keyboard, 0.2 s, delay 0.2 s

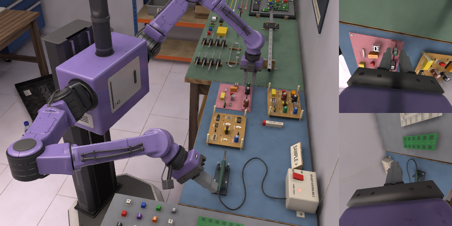R 116 795 706, 74 64 -18, -63 77 15, 0. L 358 902 1432, 0 100 0, 97 0 -24, 25. Base. Camera 1748, -1 60 80, 100 1 0

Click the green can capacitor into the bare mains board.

L> f1
